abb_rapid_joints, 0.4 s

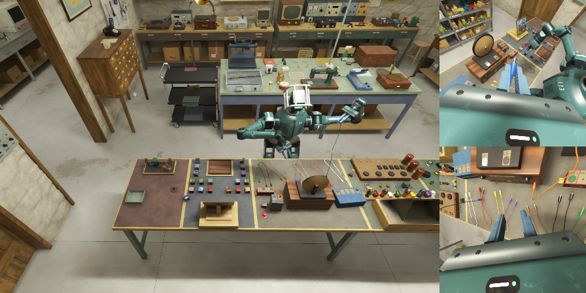R joints 100 52 -78 123 -83 73 57, 412 -94 1106, 28 44 -85, 35 -88 -34, 31. L joints 142 78 -79 103 -41 85 -7, 317 265 1385, 44 -75 -49, -86 -51 1, 11. Torso joints 395. Base. Camera 1689 -625 2500, -71 -1 -71, 0 100 -2
T_ROB_R: MoveAbsJ [100.4,51.7,-78.4,123.0,-82.6,72.6,57.1], vmax, fine, tool0;
T_ROB_R: g_MoveTo 31.5;
T_ROB_L: MoveAbsJ [141.8,78.1,-79.3,102.9,-40.5,84.8,-7.3], vmax, fine, tool0;
T_ROB_L: g_MoveTo 11.0;
Set_torso [395.0];
Set_base [0.0,0.0,0.0];

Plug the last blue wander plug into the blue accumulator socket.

T_ROB_R: MoveAbsJ [102.1,47.4,-77.1,120.6,-79.0,73.1,66.7], vmax, fine, tool0;
T_ROB_L: MoveAbsJ [149.8,65.0,-78.3,83.4,-39.6,94.4,-5.1], vmax, fine, tool0;
T_ROB_L: g_MoveTo 0.5;
Set_torso [393.6];
Set_base [-0.1,0.0,0.0];
